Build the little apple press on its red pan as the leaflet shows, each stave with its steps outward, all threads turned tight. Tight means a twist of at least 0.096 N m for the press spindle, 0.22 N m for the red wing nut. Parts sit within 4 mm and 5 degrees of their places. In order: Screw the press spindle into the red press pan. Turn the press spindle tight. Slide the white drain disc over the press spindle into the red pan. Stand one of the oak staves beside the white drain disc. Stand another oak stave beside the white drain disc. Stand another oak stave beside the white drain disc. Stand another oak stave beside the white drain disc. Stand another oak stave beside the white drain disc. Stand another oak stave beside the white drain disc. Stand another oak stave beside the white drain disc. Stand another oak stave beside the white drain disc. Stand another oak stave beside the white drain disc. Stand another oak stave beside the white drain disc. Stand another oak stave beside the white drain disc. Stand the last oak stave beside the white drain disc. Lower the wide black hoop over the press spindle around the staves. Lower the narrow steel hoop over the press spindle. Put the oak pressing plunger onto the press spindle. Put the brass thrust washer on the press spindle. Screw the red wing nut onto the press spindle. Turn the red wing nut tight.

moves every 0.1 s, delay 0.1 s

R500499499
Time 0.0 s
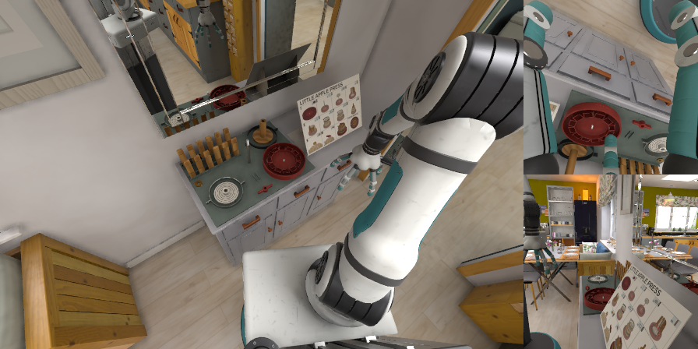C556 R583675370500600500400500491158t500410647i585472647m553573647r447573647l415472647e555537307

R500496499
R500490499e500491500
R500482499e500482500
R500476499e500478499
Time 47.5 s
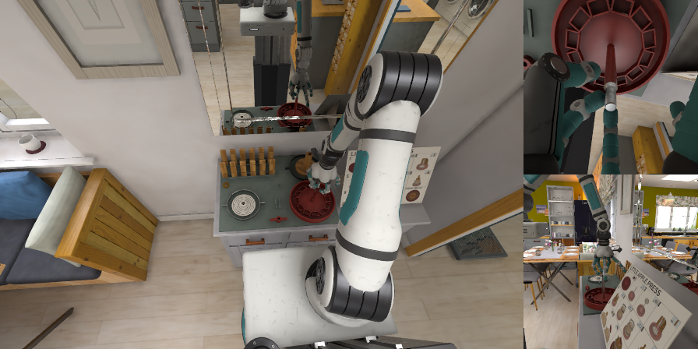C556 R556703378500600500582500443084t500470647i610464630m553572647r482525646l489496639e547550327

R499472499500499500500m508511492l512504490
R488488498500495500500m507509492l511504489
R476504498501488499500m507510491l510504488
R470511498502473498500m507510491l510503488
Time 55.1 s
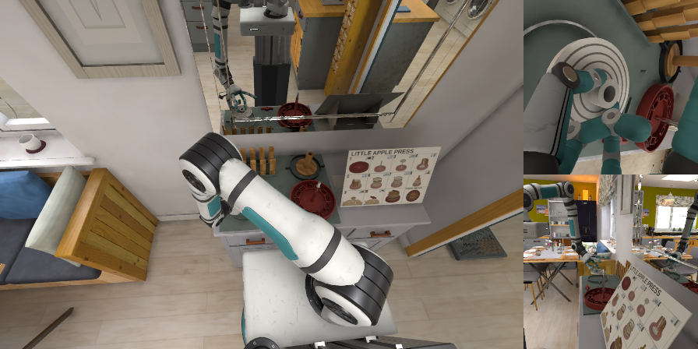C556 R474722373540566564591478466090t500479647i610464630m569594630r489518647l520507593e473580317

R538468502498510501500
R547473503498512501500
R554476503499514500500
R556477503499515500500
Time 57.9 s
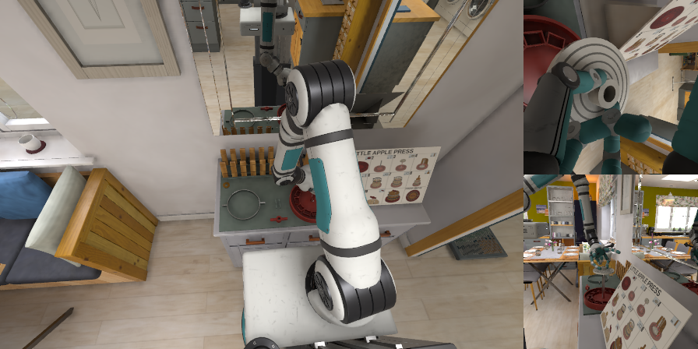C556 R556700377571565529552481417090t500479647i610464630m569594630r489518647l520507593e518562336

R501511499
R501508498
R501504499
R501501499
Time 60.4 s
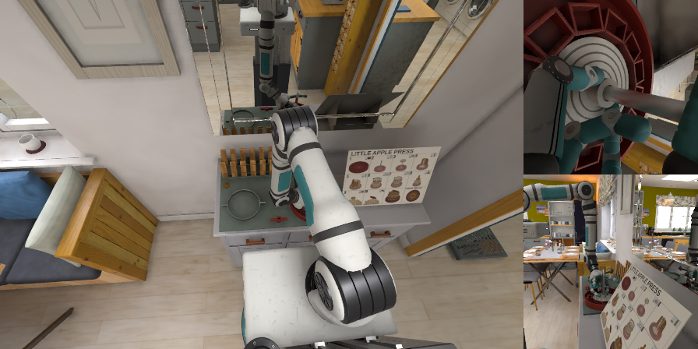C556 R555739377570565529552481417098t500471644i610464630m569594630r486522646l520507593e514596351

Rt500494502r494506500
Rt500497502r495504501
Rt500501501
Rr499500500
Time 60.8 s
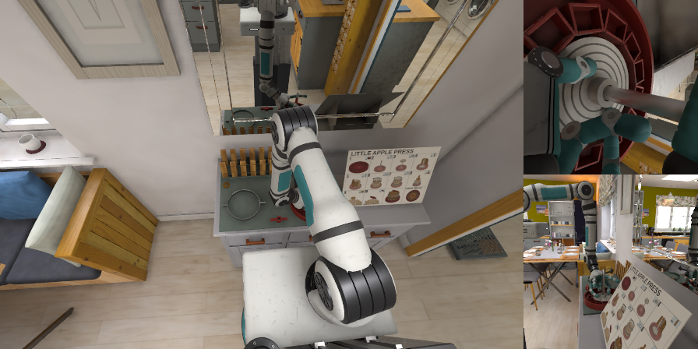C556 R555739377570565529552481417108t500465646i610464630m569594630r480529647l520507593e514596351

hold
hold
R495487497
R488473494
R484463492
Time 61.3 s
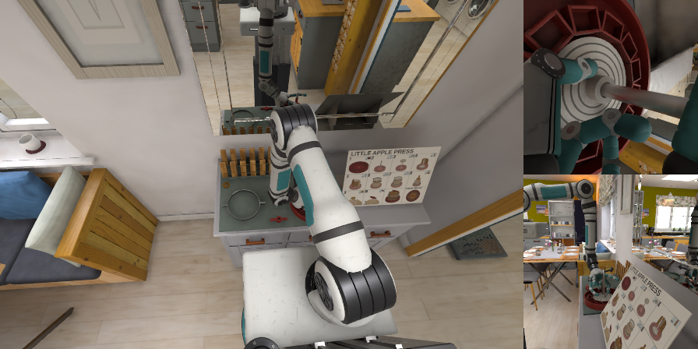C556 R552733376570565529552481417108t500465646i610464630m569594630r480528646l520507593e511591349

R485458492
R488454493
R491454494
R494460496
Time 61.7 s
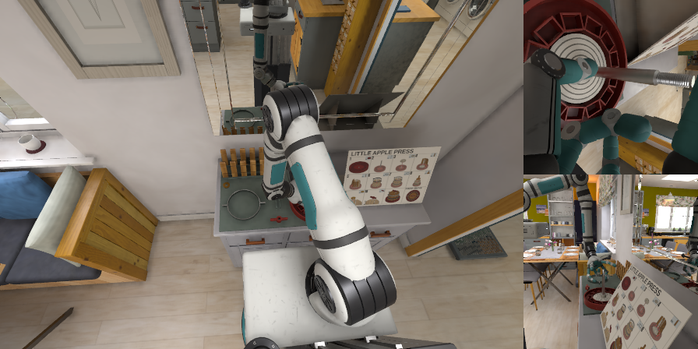C556 R547714374570565529552481417108t500465646i610464630m569594630r480528646l520507593e509572340

R496469497
R498483498
R500494499
hold
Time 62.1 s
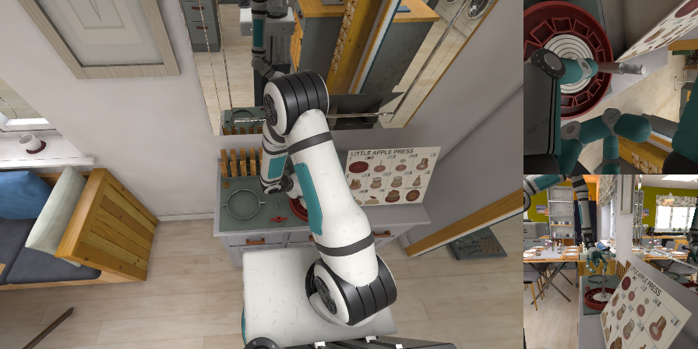C556 R545705373570565529552481417108t500465646i610464630m569594630r480528646l520507593e509565336

hold
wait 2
R502500499
hold
hold
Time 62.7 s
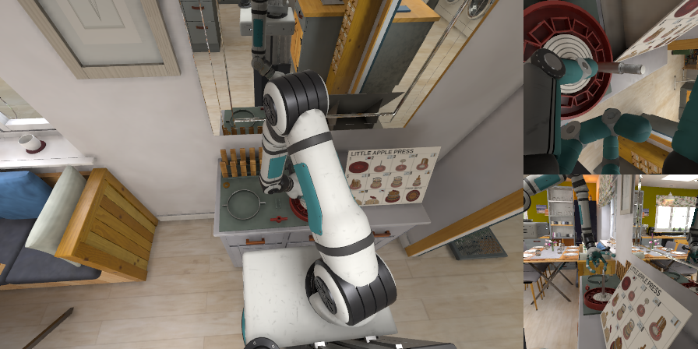C556 R545705373570565529552481417108t500465646i610464630m569594630r480528646l520507593e509565336

hold
R500491501t500503500i503499499m482476516r502498500l468489547
R497484505502502502500t500506500m480473516r504495500l406469557
R490486513511512509500t500509500m481475513r505492500l370458525
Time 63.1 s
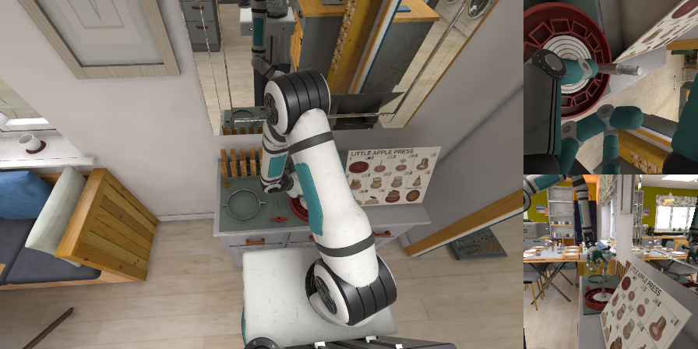C556 R544702374570565529551482416090t500468646i614463628m556577642r481526646l493497638e510562334

R484492521520523516500t500510500m489484504r506492500
R483496524523529520500t500504500m492489501r503496500
R485499521524531521500t500504500m493490500r503496500
R487500518523533521500m493491500
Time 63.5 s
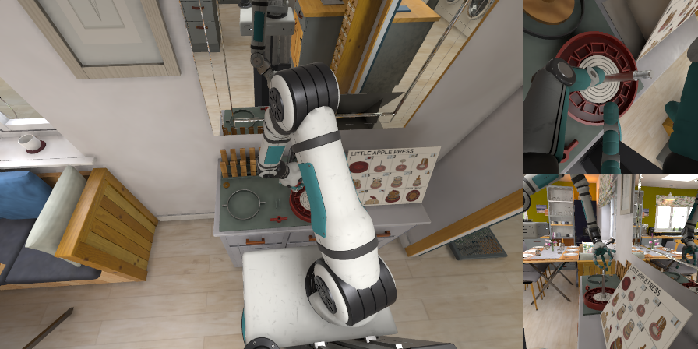C556 R537701384562575525512523403065t500476646i612463630m543559646r486519647l389464631e512559332

R488500517522534520500m493491500
R489500517521535519500m493491500
R489500516519536519500m493491500
R489500515518537519500m493491500
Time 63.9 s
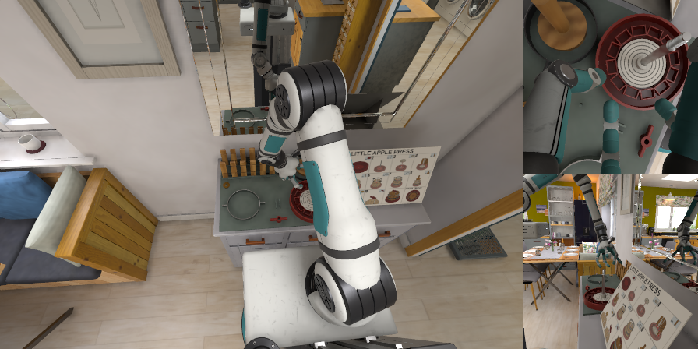C556 R531701391550584520453546425053t500478646i612464630m535548646r487518647l388464630e515559333

R490500514517538518500m493491500
R490501514515539518500m493490500
R490501515513540517500m493490500
R490500515512540516500m494491500
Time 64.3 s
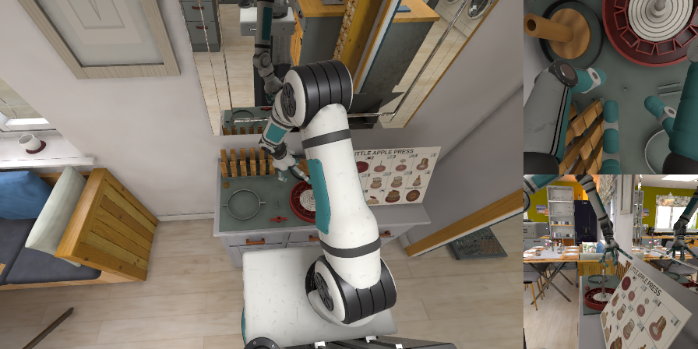C556 R525702398537592515410539479043t500478646i612463630m526537646r487517647l388464630e518560334

R490500514511541516500m494491500
R490500515509541515500m494491500
R490501516507542514500m494491500
R489501516506542514500m493491500
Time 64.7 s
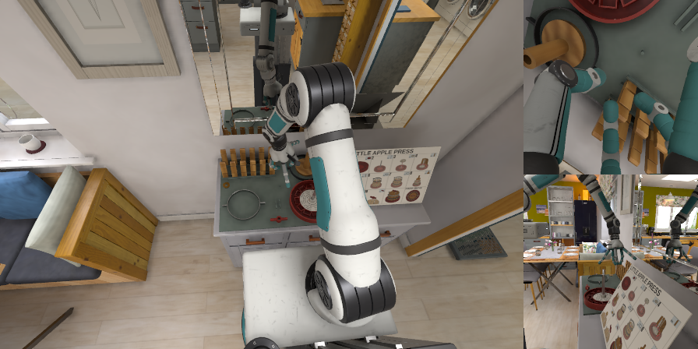C556 R520703405523597509412517544035t500478646i612463630m519526646r487517647l388464630e520562337

R488501516505542513500
R487502518503543512500t500505498i500500499m499499499r502497498
R486503519501543512500t500500501i501500499m500499500r499500500
R485505521499542511500t500499500m498497500r499501500
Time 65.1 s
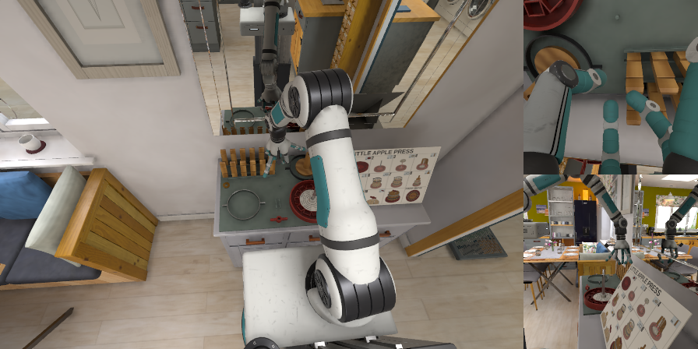C556 R513704413509600503456501590028t500481646i610464632m516522646r488516646l388464630e522568342

R485509522499537510500t500497501m498497501
R489514515499522506500t500500499m500501500r500501500
R495515506500507502500t500499500i503499497m499498500
R499509501
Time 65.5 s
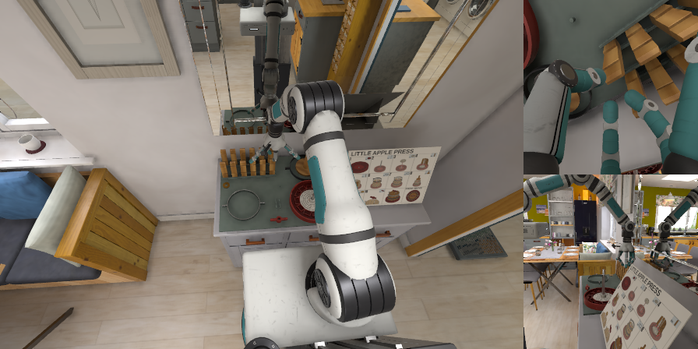C556 R507710420500600500491500600029t500478646i611464631m514520647r487518646l388464630e522577346

Rt500500501r500500501
Rm499499500
hold
R501501499t500502500i501499499m499499500r501498500
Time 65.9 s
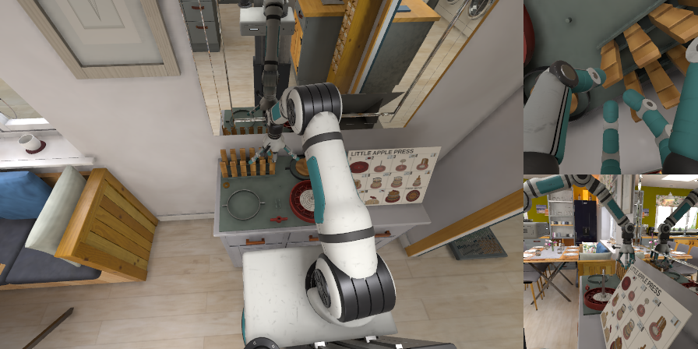C556 R507711420500600500491500600028t500478647i612464630m513518647r487518647l388464630e522578347

R501508500500501500500t500505500m497496500r503496500
R502514501500502500500t500506500r503495500
R502516501500502500500t500506500i501500499m497496500r504495500
R502513500t500506500m497496500r504495500
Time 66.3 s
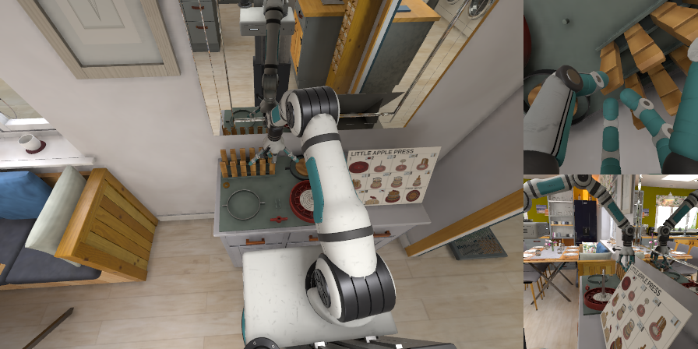C556 R507716421500600500493500600017t500484647i612463630m511514647r490514647l388464630e522582348

R501508499t500506500m497496500r504495500
R501503499t500506499m497495499r504495499
Rt500501500m496495500r501498499
Rt500511493i500500499m494492494r506490493l501500501
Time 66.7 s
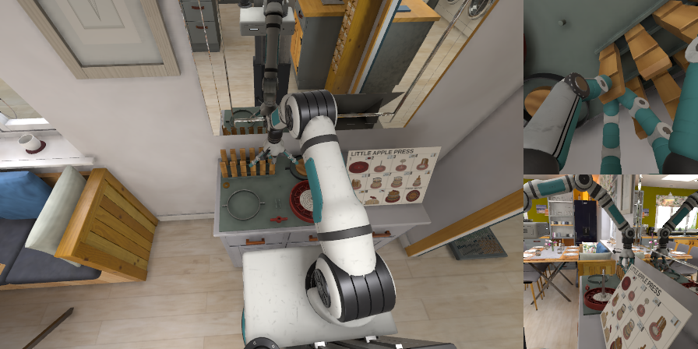C556 R507719421500600500493500600010t500488648i611464631m508511648r493511648l388464630e521584349

Rt500522485i498501502m489485488r512483487l504501503
Rt500530477i495502504m486479481r516477480l506502506
R501497499t500528478i494502505r515478481l506502505
R501486499i494502505l506502505
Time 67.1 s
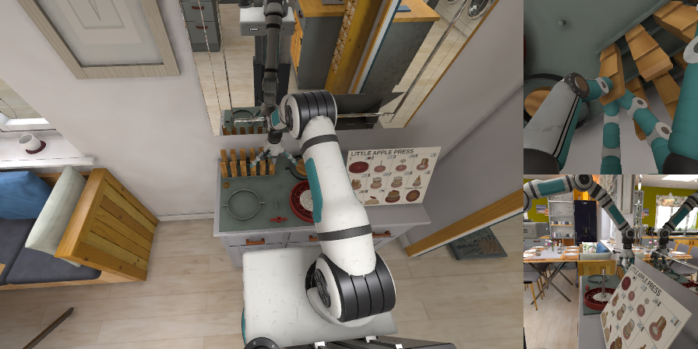C556 R508719420500600500493500600006t500490646i606466635m506510646r494510647l393465634e521584349

R502474499500501501500i494502505r514477482l506502505
R506470496500507501500i496501503l506502505
R511473492500516500500t500527479l506502504
R518478488500528500500l503501502
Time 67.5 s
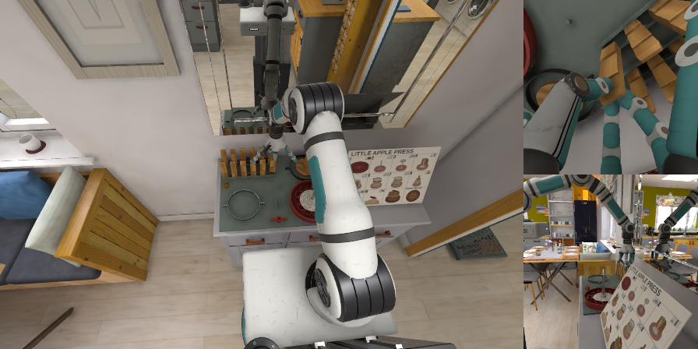C556 R510708419500600500505500600006t500490646i601467639m506510646r495510647l400467640e523575345

R523482485500539500500
R525486484499544500500r513477481l502501501
R525490485499546500500
R524493485500547500500
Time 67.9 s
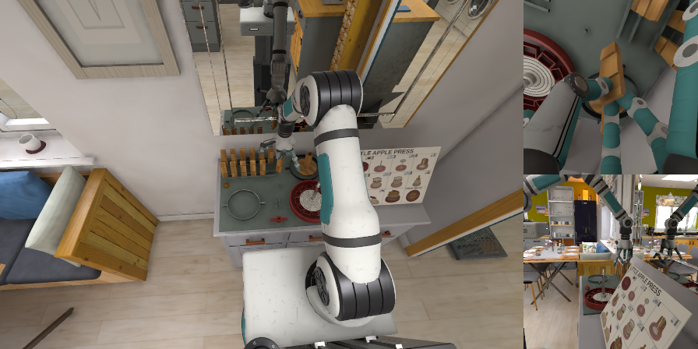C556 R520702413500600500565500576006t500490646i600467640m506510646r494509647l403469642e529566341

R523495485500546500500i499500500l503501502
R523495485500546500500
R523496485500546500500
R523497485500546500500i496502502m488479483
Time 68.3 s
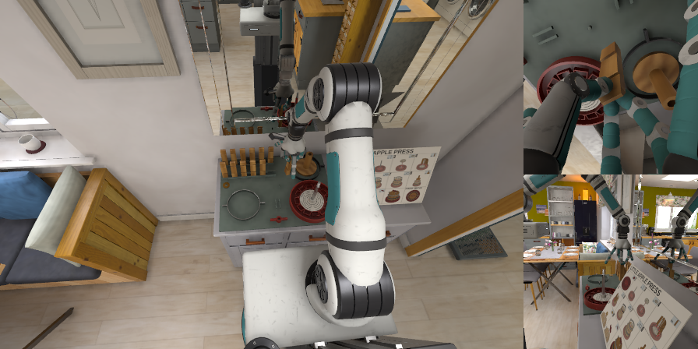C556 R530700407500600500599500516006t500490646i599467640m506510646r494509647l406470643e534561338

R523497484499547500500i494502503
R524500482499547500500i494502504
R524504482500545499500i494502503
R521511482500542499500
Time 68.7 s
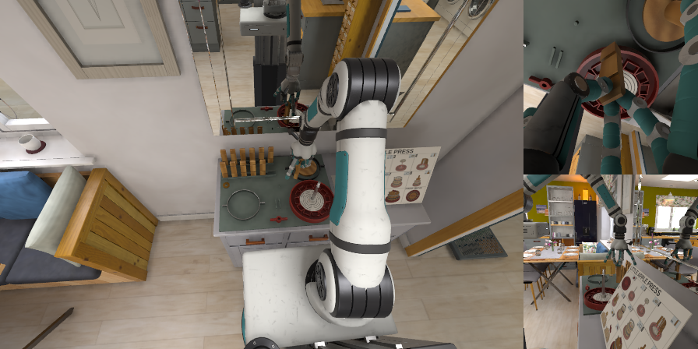C556 R540700400500600500585500447006t500490646i593470644m507510646r495509647l406470643e538558336

R517517482500536500500
R513520483500524500500i499501500r512476482
R510520486500514500500
R506512492
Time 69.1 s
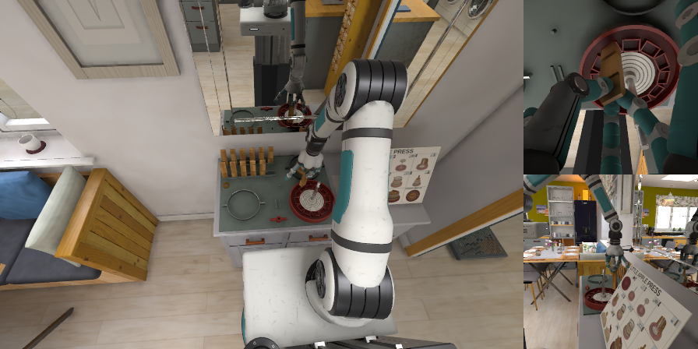C556 R546709393500600500558500418006t500490646i589471645m507510646r494509647l406470644e542561338

hold
hold
R500498499500500500500
hold
R499499497
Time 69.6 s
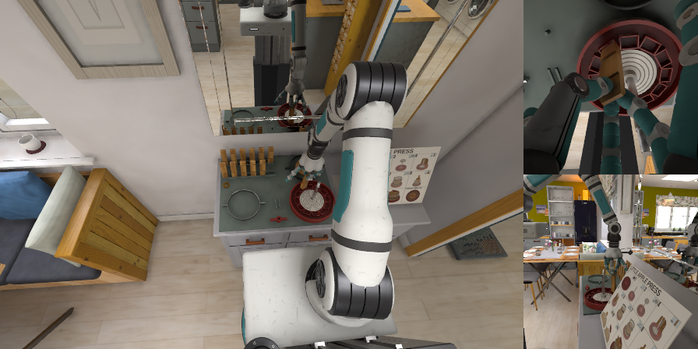C556 R546710392500600500557500418006t500490646i589471645m507510646r494509647l406470644e542561338

R498500496500499500500
R498500497
R499500499
R500501499
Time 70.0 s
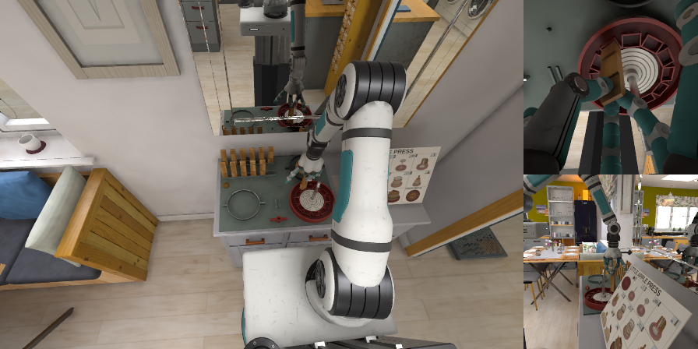C556 R545710391500600500557500418006t500490646i589471645m507510646r494509647l406470644e542561338

R501502499r511475481
R501504499
R501506499
R501509499
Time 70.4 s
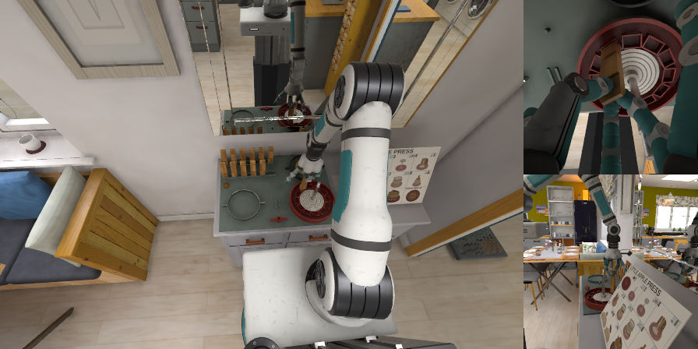C556 R545713391500600500557500418006t500490646i589471645m506510646r494509647l406470644e542562339

R501511499
R500507499
hold
hold
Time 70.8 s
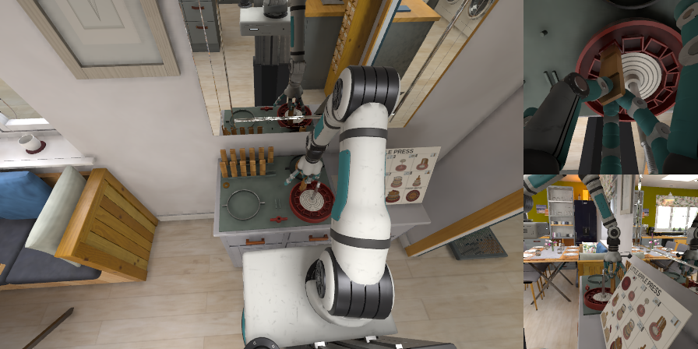C556 R545716392500600500557500418006t500490646i589471645m506510646r494509647l406470644e542564341

Rm489478483
Rt500521486m491483488r510482487
Rt500508495m497494496r503493496
R501499499t500499500m500501500r499500500
R501498499r499500500
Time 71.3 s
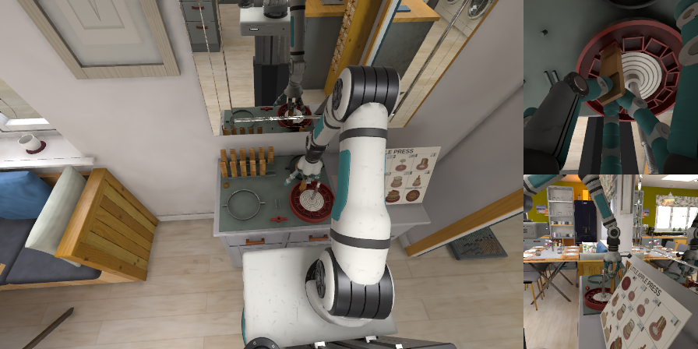C556 R545715392500600500558500418008t500488647i589471645m507510646r494510647l406470644e542564341

Rm500501500r499500500
R500498499t500500499m500500499r500500499
R500496499t500498499i502499499m502502499r498502499l499500499
R501490499t500493499i509497495m505505499r495506499l493498495
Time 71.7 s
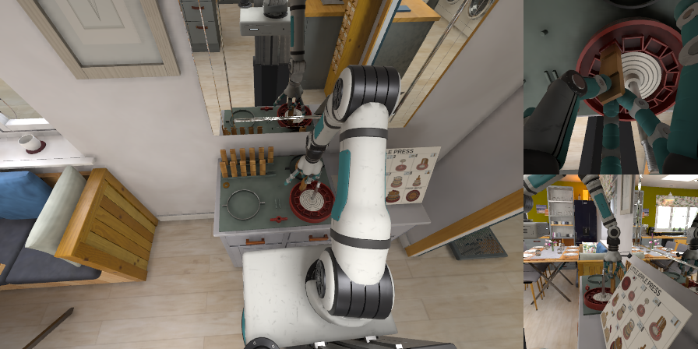C556 R545715391500600500557500418012t500486647i590471645m508512646r493511647l406470643e542564340

R501484499t500490499i513496493m506507500r493509499l489496493
R499481500t500493500i513495492m504505501r495506500l488496491
R494481502500498500500t500497501i511496492r498503501l489496491
R484485508500485499500i510496492r500500501l492497493
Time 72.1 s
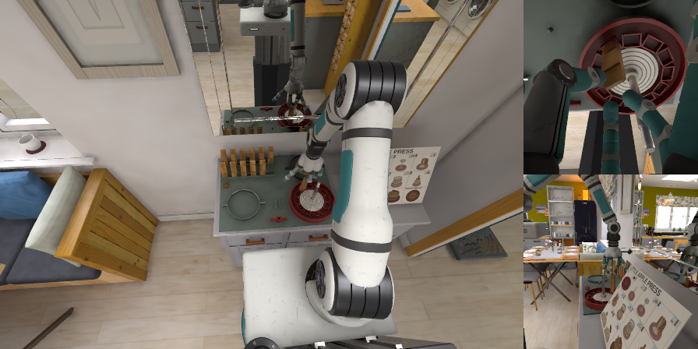C556 R544707392500600500558500419029t500478646i604466636m513518646r487518646l394466635e541559337

R474490514500471499500i508497494l494498495
R469494516500462498500i505498496
R470497516500457498500i502499498
R473498514499455498500i501500499
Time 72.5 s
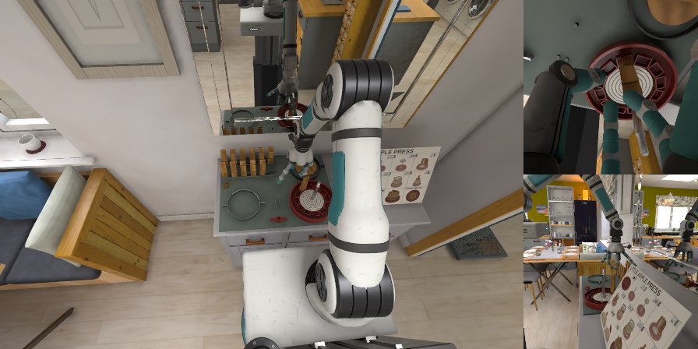C556 R531705399503600500592497461028t500478647i612463630m513518646r487518647l388464630e533560337

R476499513498454498500
R477499512498454498500
R477499512498455498500
R477500511498455498500
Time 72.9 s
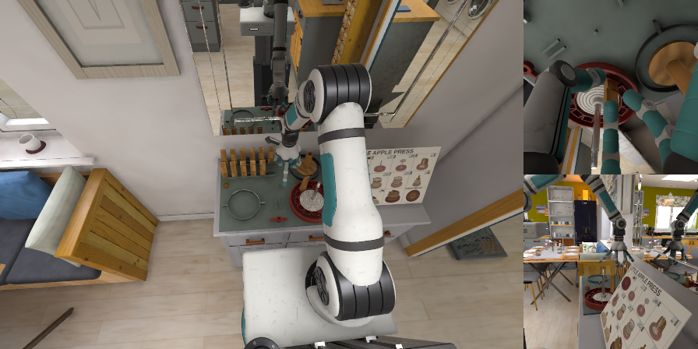C556 R521705405507600500595494530028t500478647i612463629m513518646r487518647l388464630e526564339

R477499512497455497500
R476499512496455497500
R475499513496455498500
R474500514496455498500
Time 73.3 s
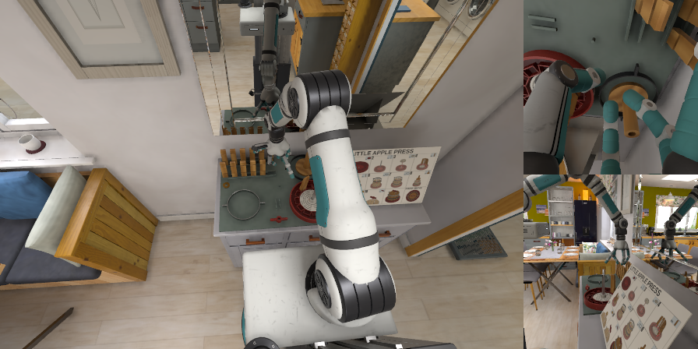C556 R510705411511599500553494584028t500478647i612463629m513518646r487518647l388464630e520569341

R473501515496456498500
R471504515496460498500
R472507515496468498500
R482512509498482499500
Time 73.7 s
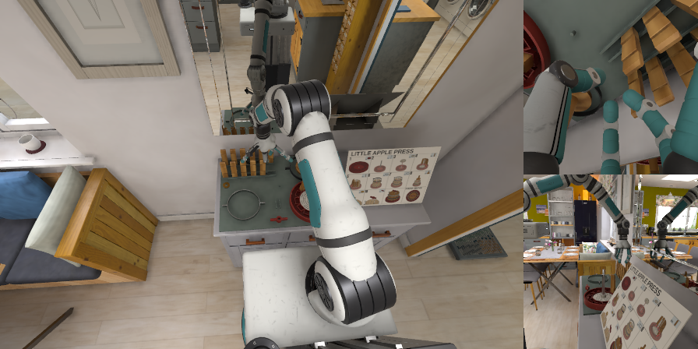C556 R497707418514599501496500600028t500478647i612463629m513518646r487518647l388464630e512577344

R492514503500494500500
R499508500
R501502499
hold
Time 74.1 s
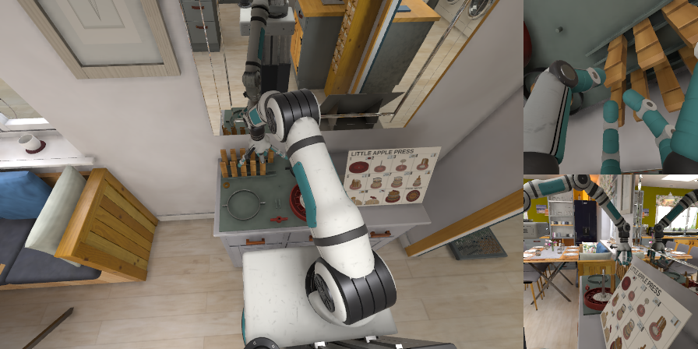C556 R495711419514599501491500600028t500478647i612463629m513518646r487518647l388464630e511581345

hold
R502507501500502500500t500504500m498497500r502497500
R503515502500503500500t500505500m497496500r503496500
R502517501t500505500r503495500
R501513500t500505500m497496500r503495500
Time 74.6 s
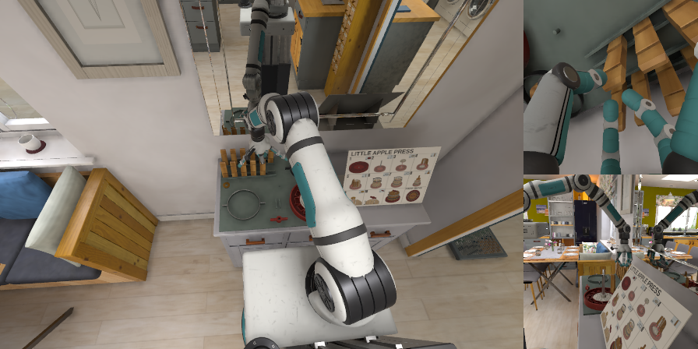C556 R495715420514599501493500600021t500482647i612463629m511516647r489515647l388464630e511586347

R501508499t500505500m497496500r503495500
R502503499t500506500m497496500r504495500
Rt500506500m497496500r504495500
Rt500501500m497496500r501499499
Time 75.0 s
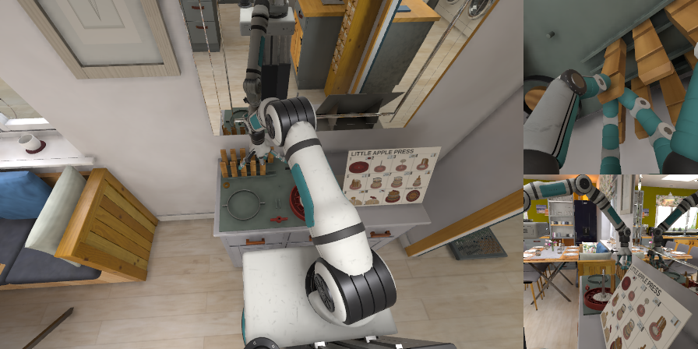C556 R495719420514599501493500600011t500487647i612463629m508512647r492511648l388464630e511587348

Rt500506496m497496497r504494496
Rt500518488i496501504m491488490r510486489l503501503
R501497499t500527480i494502505m487481484r515479483l506502505
R501485499t500529478i494502505m486479482r516477481l506502505
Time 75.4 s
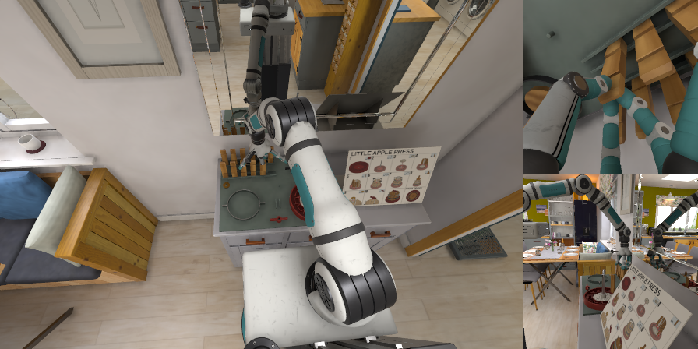C556 R495719420514599501493500600007t500489646i611464631m507510646r494510647l389464631e511587347

R503472498500502500500t500528479i494502505m486480483r515478481l506502505
R510467496501511501500t500527479i494502505l506502505
R520470494503521503500i494502505l506502505
R530478492504533504500i494502504r514477482l506502504
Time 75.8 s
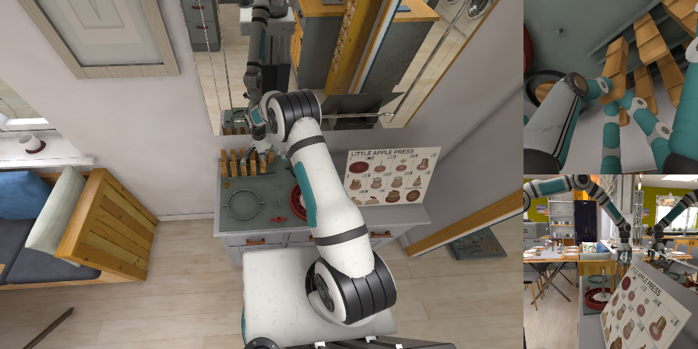C556 R498708419513599501505498600006t500490646i603466637m506510646r495509646l396466637e514576344

R537484490504543504500
R538490490503547504500
R536493490503548504500i496501502r514477481l504501502
R534495490502549504500i495502503l505501503
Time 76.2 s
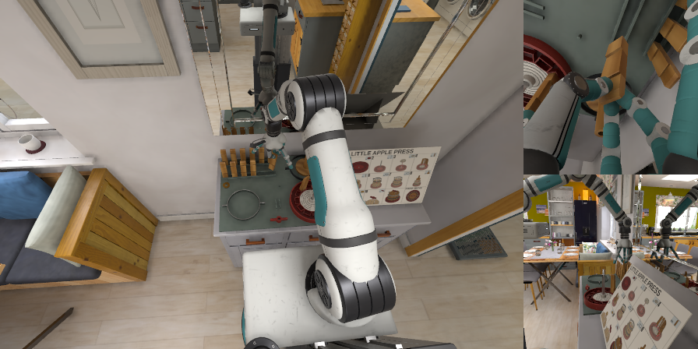C556 R513702415507600500565495576006t500490646i598468641m506510646r494509647l402468641e524568342

R533496490502549504500
R532496491501548504500i496502502r513477481l504501502
R532495491500548504500
R532496491499549504500i497501501
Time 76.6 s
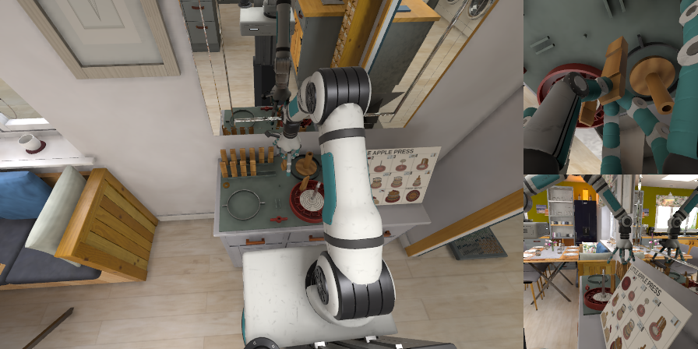C556 R527700411500600500599500511006t500490646i593470644m506510646r494509647l407469644e533564340

R532496490499549504500i497501501l502501501
R533496490498549504500
R534497489497549504500
R535500487496548504500
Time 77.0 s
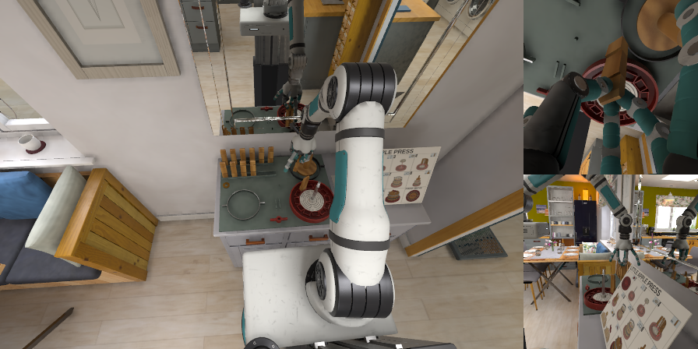C556 R540699407494600499580505440006t500490646i589471645m506510646r494509647l409470645e542561338

R534503485495547504500
R527510483495541503500
R518517481496532502500t500527480m487479483l501501500
R509522481497521501500
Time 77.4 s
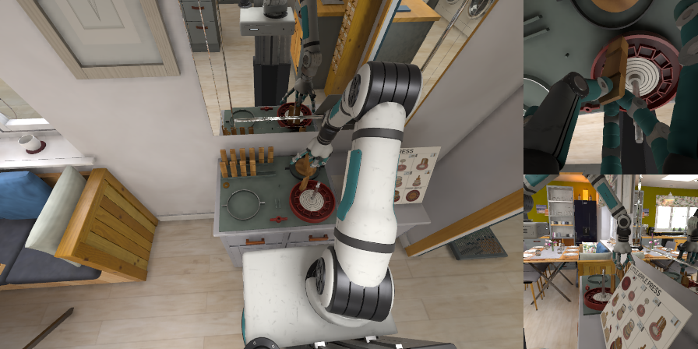C556 R553703401487599499525502403006t500490646i589471645m506510646r494509647l410471645e550562338

R504522482498513500500
R501513489500506500500
R500503496
hold
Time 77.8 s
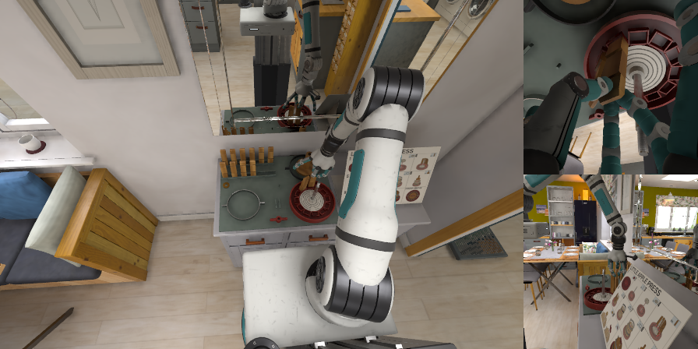C556 R555710395486599499508500400005t500490646i589471645m506509646r494509647l411471645e552564339

hold
hold
Rr512476481
R499499499
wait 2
